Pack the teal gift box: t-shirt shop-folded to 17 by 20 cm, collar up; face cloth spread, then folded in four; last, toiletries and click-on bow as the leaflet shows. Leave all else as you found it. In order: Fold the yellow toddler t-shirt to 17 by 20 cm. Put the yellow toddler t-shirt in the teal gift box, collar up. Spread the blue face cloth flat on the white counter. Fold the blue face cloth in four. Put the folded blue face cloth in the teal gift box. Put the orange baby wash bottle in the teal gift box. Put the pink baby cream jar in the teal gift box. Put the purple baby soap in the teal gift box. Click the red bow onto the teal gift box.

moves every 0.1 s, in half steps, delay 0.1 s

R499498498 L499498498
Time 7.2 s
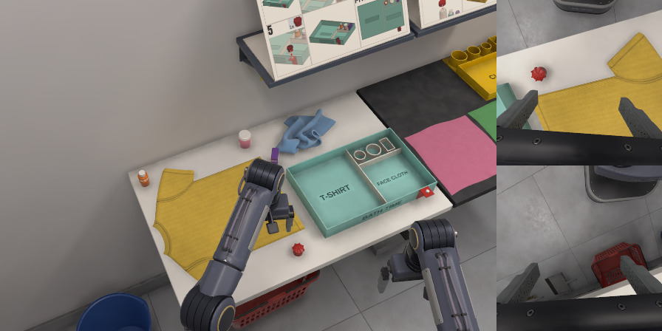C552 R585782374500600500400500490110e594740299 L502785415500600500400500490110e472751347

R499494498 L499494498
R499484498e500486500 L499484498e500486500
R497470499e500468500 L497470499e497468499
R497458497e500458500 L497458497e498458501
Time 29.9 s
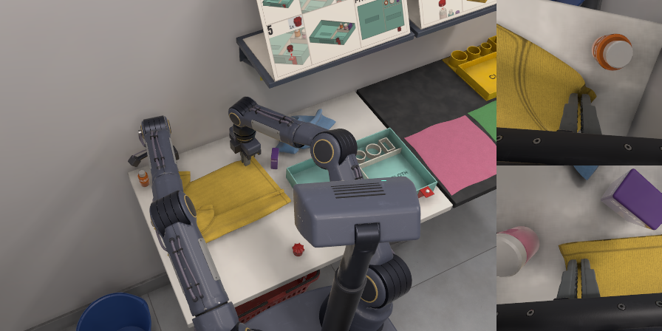C552 R488820499500600500555500416005e546743448 L427820483500600500449500586004e448753407

hold
R501502497500500500495 L502502495500500500495
hold
hold
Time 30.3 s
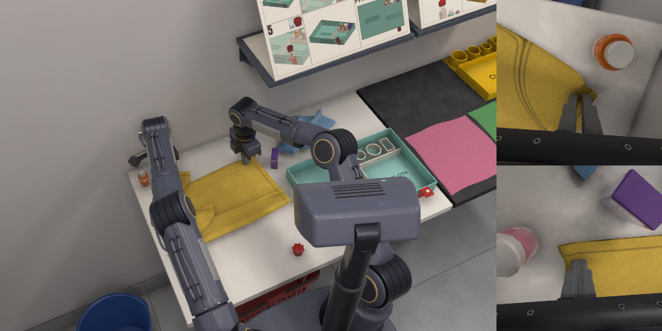C552 R488820499500600500555500416000e546743448 L427820482500600500449499586006e448753407

hold
hold
hold
hold
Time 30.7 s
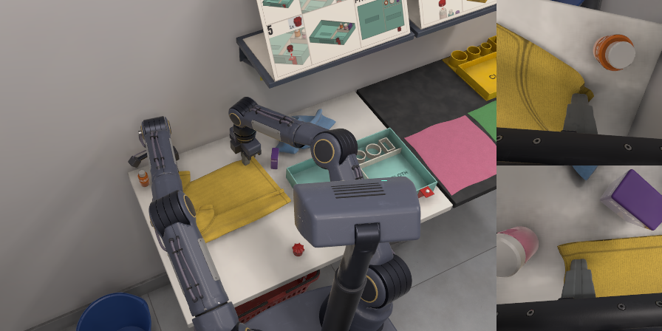C552 R488820499500600500555500416000e546743448 L427820482500600500449499586000e448752407

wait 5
R501496497 L501496497
R501492497 L502490495
R501488497 L502488495
R499486498500500500516 L501488497500502500516
R500490500 L502490499
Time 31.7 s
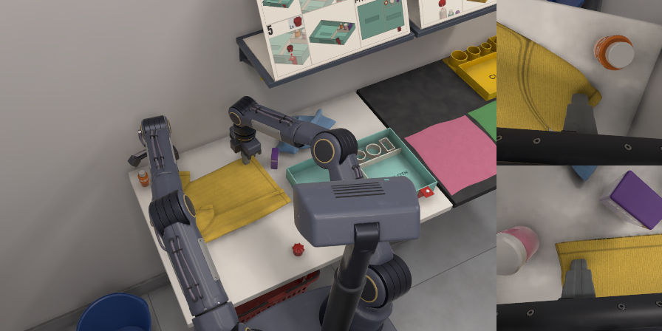C552 R488819499500600500555500416000e546743448 L427819482500600500449500586000e448752406

R500494500500500500532 L501494497500500500532
L499496498
R499496498 L500496500
hold
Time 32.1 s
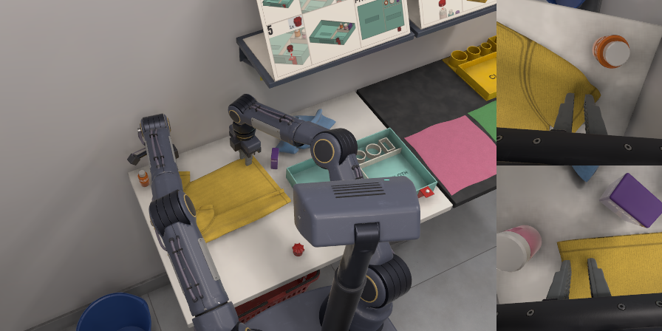C552 R488818499500600500555500416029e546743448 L427817482500600500449500586020e449752406

R502498499
hold
hold
R501502497 L500504496
R501508497 L500508494
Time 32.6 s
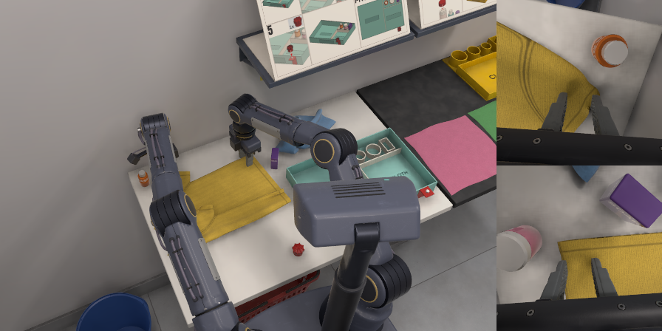C552 R488818499500600500555500416032e546743448 L427817482500600500450500586032e449752407

R501512497 L500510494
R502510495 L500510494
R503508497 L500508496
R501506497 L501506497
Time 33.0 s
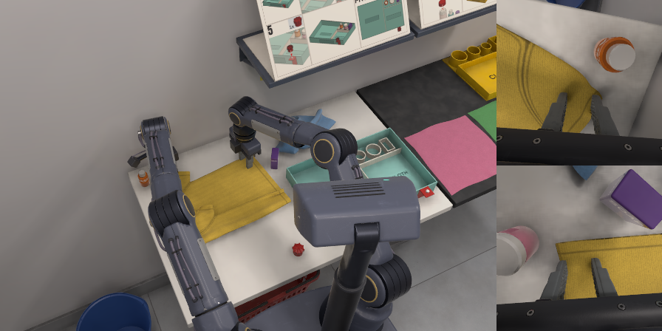C552 R488820499500600500555500416032e546743448 L427820482500600500449500586032e448752406

hold
R501504497500500500494 L501504497500500500494
hold
R503504497500500500490 L502504495499500498490
R502504495 L504504492
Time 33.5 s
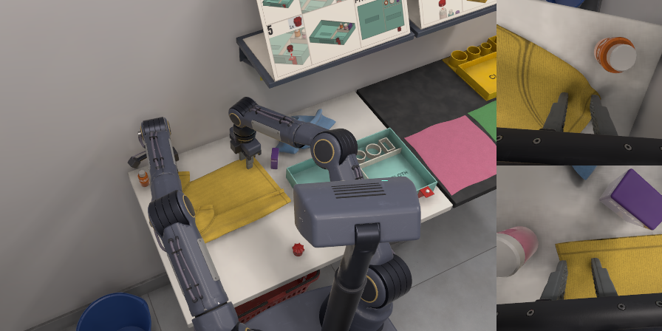C552 R488820499500600500555500416032e546743448 L427820482500600501449499586026e448752406

R504504494500500500491 L504504492498500501494
R504504494 L505504492
R504504494500500500497 L505504492500500500496
R505504492 L505504492
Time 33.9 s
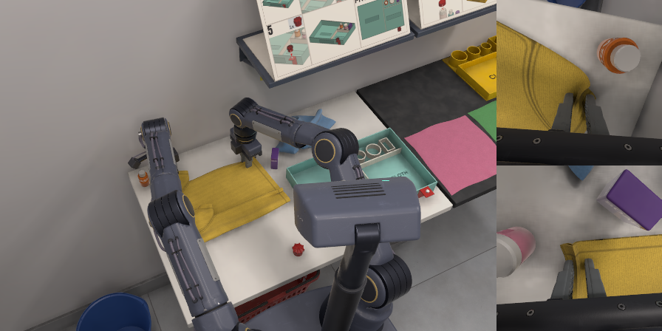C552 R489820498500600500555500416015e547742448 L427820481500600500449500586016e448751405

R505504492500500500497 L505502492500500500497
L505502492
R504502494500500500497 L504502494498500501497
R505502492 L504502494
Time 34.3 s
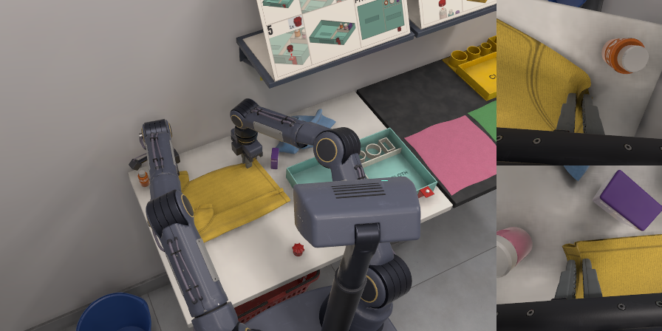C552 R489820497500600500555500416008e547741447 L428820480500600501449499586009e448748404

L504502494499500498500
R504502494 L504502492
L502502495500500500500
R502502495499500498490
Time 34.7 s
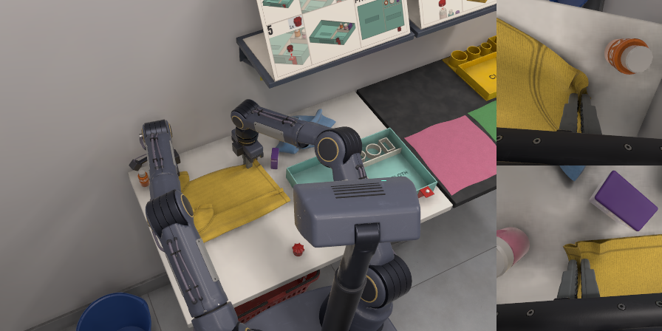C552 R490820496500600500555501416005e548740447 L429820479500600500449500586004e448748404

hold
R501502497500500500500
hold
hold
R501498497 L502488495
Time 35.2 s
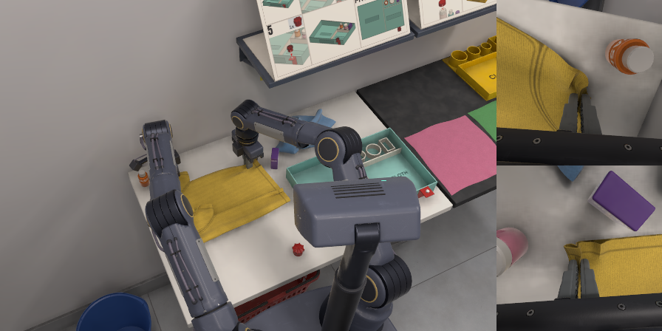C552 R490820496500600500555500416004e548740447 L429820479500600500449500586004e448747403

R501492497503500501500 L504474494503500501500
R502488495 L505468492
R502486495505500502500 L507468489503500501500
R503490497508500504500 L506472487508500504500
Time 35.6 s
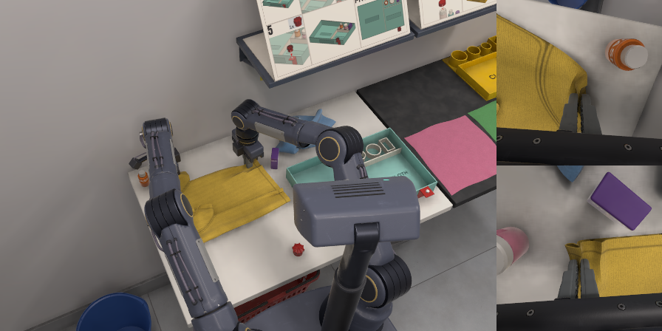C552 R490819496500600501555501416004e549739446 L429816478499600501449498586004e448744402

R503490497510500505500 L507472485510500505500
R504490492513500506500 L510472481513500506500
R504490492513500506500 L514476480513500506500
R504492494513500506500 L515476477513500506500
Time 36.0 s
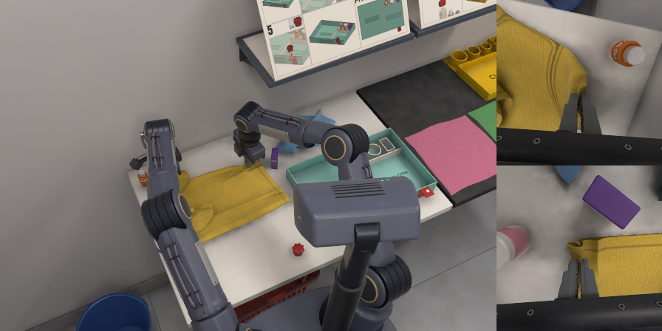C552 R491817495496600509554509417004e552734444 L431810475496600508450491586004e448735395

R504492494514500508500 L512478476513500506500
R505492492514500508500 L514482474513500506500
R505492492513500506500 L517484470513500506500
R505494492513500506500 L517486470513500506500
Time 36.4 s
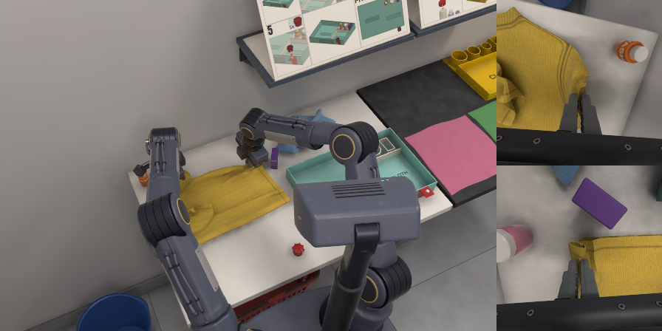C552 R491816494491598518554520418004e556729440 L434806470491598518450480585004e450725385

R505496492513500506500 L519488470513500506500
R505496492515500505500 L519490470513500506500
R505496490513500506500 L518492468513500506500
R505496492514500508500 L518496468513500506500
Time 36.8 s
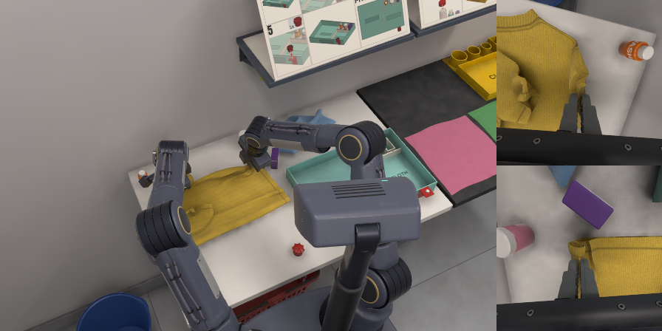C552 R492815492487595528553530421003e558724436 L437804464487595528451470582004e452717375

R508498493514500508500 L518498468513500506500
R505498492513500506500 L519500470513500506500
R505498492513500506500 L517502470513500506500
R505498492513500506500 L515506471513500506500
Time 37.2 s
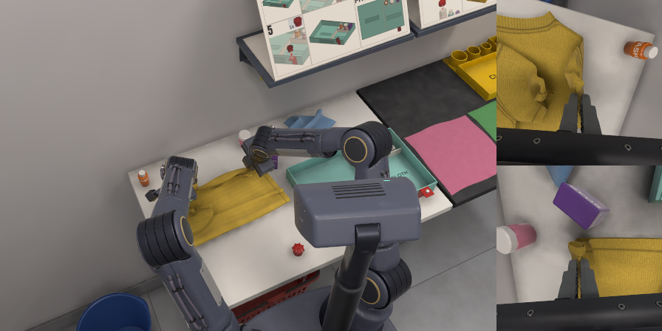C552 R494815491483591537551540424003e560720432 L441803457483591537453459578004e455712366

R505500492513500506500 L517508472513500506500
R505500492515500505500 L516508473511500507500
R505502492515500505500 L514512475513500506500
R504502492513500506500 L513514478513500506500
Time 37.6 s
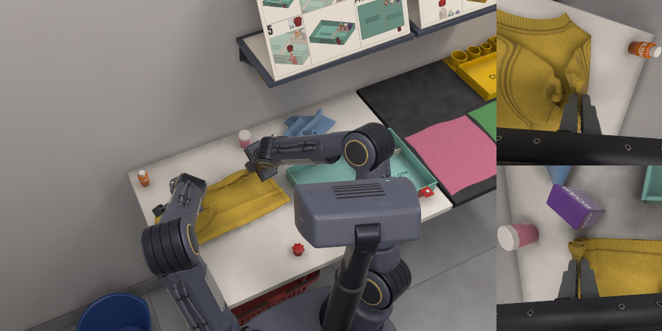C552 R495815489479586546549550429003e560717427 L444805451478586545455450574004e459709361

R504502494514500508500 L513516478514500508500e547490500
R504502494514500508500 L510518481514500508500e561490509
R502502495513500506500 L511520483513500506500e578494520
R502504495508500504500 L508522486e587500532
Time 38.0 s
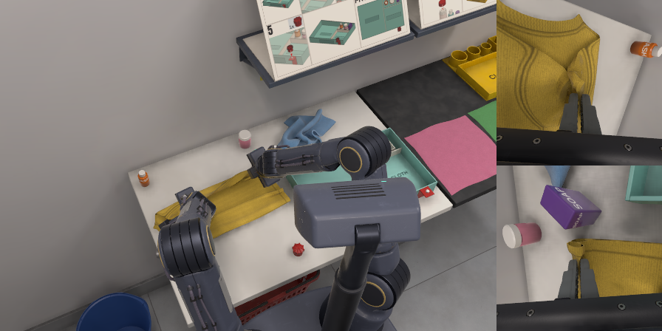C552 R495816488474580554546559434003e556715421 L447809447474580554458440569004e468707360

R502504495505500502500 L507522489503498501500e590508537
R503504497 L504522492503498501500e593516542
R501502497503500501500e493502498 L502518493503500503500e588524542
R502502499 Le557518526
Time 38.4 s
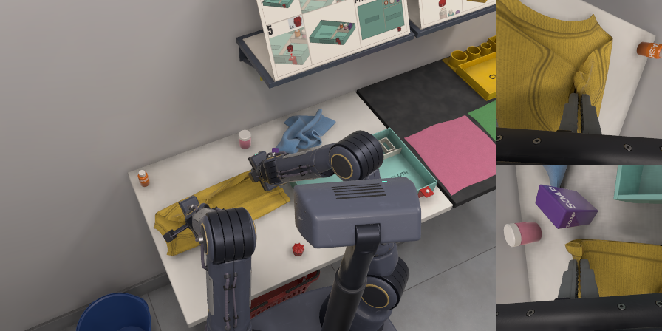C552 R495817487473577557545563437003e551714418 L448814445473577557459437566004e488708368

hold
R499498498
hold
L500500500
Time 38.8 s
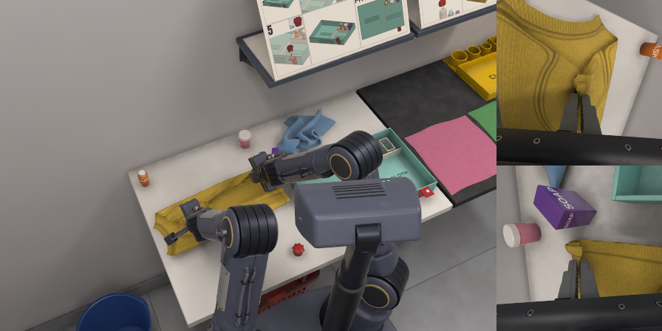C552 R496817487473577558545563437003e551714418 L448815445472577558460436566004e495710371

R501498497 L500500500502500499500
R505498492 L502498495
R510498486 L504498492
R509496484 L504498492
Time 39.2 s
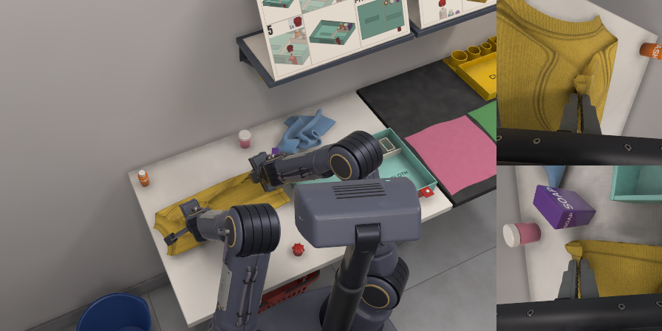C552 R496817487473577558545563437003e551713417 L448815444473577558459436565004e496710371

R506498487500500500510 L504498492498500501504
R505498492497500499505 L502500493497500499500
R502496495497500497511 L502500495495500498510
R501494497495500498500 L502498495495500498500
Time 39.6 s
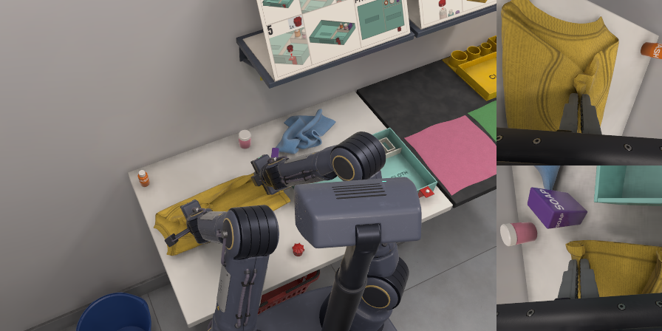C552 R498817484473577557545563437003e552712416 L449815443473577557459437566006e495709369

R501494497495500498511 L499492498495500498508
R503494497495500498500 L501492497495500498500
R502492493494500496508 L499488496495500498504
R507484489490500495500 L507486489490500495500
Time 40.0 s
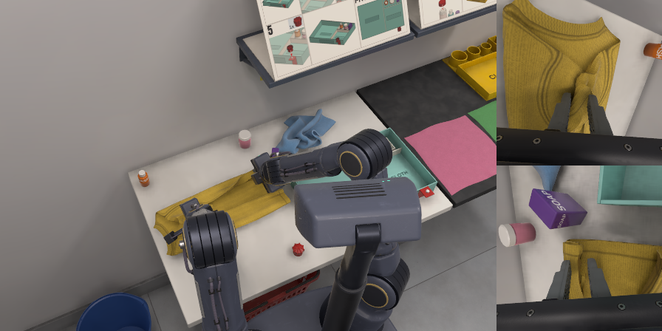C552 R498816484475580554546559434022e556713418 L449814443474580554458440568022e475706363

R509476484483500494504 L506478483484500491504
R511470479479500491500 L507472478479500489500
R511466477479500489515 L507466478477500489515
R509466479477502489500 L503466484477502489500
